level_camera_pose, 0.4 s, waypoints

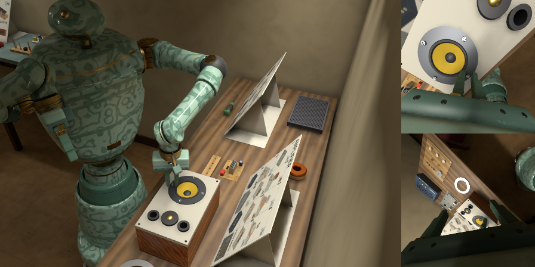R -342 595 676, 29 91 -30, -44 40 80, 96. L -89 817 778, 0 100 0, -100 0 -7, 15. Base. Camera 963, 0 62 78, 100 0 0
R415649419529591470456540580096 L478704444500600500400500493015 B500500500

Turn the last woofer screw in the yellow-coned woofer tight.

L478704444500600500449500414015 B500499500
